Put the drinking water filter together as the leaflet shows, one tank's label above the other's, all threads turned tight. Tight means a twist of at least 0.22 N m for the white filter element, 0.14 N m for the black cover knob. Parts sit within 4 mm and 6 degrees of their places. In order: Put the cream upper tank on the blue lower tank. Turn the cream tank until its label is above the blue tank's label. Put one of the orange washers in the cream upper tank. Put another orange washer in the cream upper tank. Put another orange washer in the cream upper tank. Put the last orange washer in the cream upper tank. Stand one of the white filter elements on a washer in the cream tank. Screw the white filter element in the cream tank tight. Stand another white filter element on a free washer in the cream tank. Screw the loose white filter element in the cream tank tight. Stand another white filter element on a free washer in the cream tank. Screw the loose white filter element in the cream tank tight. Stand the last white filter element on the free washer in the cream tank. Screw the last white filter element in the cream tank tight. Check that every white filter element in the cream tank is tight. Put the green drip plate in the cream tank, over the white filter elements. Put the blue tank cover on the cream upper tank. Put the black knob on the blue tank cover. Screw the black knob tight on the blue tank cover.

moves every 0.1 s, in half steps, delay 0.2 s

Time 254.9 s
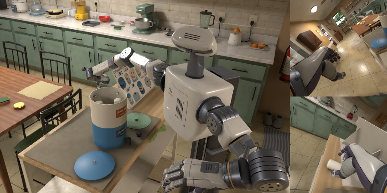C529 R427714676497595530562478575038t515510624i515583625m506544574r490540566l479539560e481635617 L526627363461591512587541472050t515486625i521421625m504421625r487420621l473418610e610657371

hold
R503522511
R510544521
R513558527
R511558526
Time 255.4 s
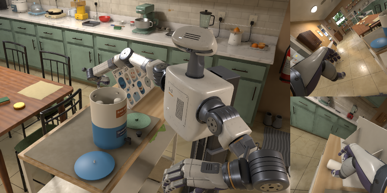C529 R428717678497595530562478575038t515510624i515583625m506544574r490540566l479539560e480635616 L526628363461591512587541472050t515486625i521421625m504421625r487420621l473418610e610657371

R509554523
R508550515
R505542507
R501534503
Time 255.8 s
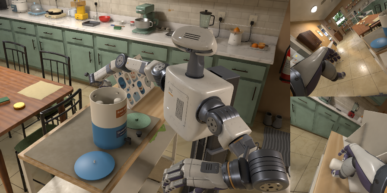C529 R430728683497595530562478575038t515510624i515583625m506544574r490540566l479539560e475642611 L526628363461591512587541472050t515486625i521421625m504421625r487420621l473418610e610657371

R500520500
hold
hold
Rt500505500i500495500
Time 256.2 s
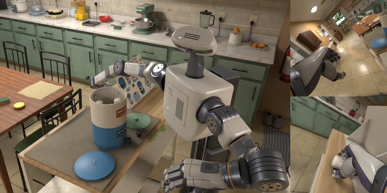C529 R430734683497595530562478575038t515510624i515583625m506544574r490540566l479539560e472649607 L526628363461591512587541472050t515486625i521421625m504421625r487420621l473418610e610657371

hold
Rt500505500i500495500
Rt500504500i500495500
Rt500504500i500495500
Ri500495500
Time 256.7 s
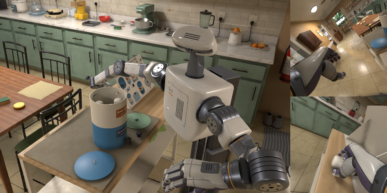C529 R430734683497595530562478575031t515515624i515578625m506544574r490540566l479539560e472649607 L526628363461591512587541472050t515486625i521421625m504421625r487420621l473418610e610657371

Rt500504500i500495500
Rt500502500i500497500
Rt500505499i500494499m500500497r500500498l500501498
Rr500500497l500500497
Rt501507499i501493499m500500497
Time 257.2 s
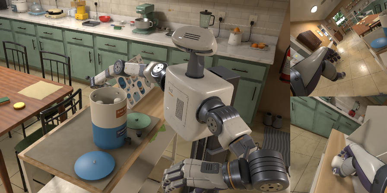C529 R430734683497595530562478575026t515517624i515574626m506544574r490540566l479539560e472649607 L526628363461591512587541472050t515486625i521421625m504421625r487420621l473418610e610657371

Rm500500497r500500497l500500497
Rm500500497r500500497
Rt500506500m500500497
Rm500500497r500501498l500501498
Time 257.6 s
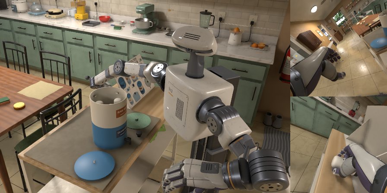C529 R430734683497595530562478575026t515518624i515574625m506544570r490540562l479539556e472649607 L526628363461591512587541472050t515486625i521421625m504421625r487420621l473418610e610657371

hold
R496490500498500499500
R490470497497500496500
R487452495495500493500
